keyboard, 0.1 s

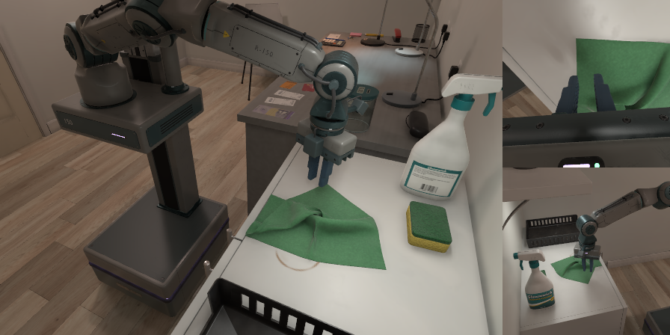R 140 404 510, -1 100 1, 63 2 -78, 20. Camera 1255, -1 59 80, 100 1 0

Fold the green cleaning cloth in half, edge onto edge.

> d1 f1 w1
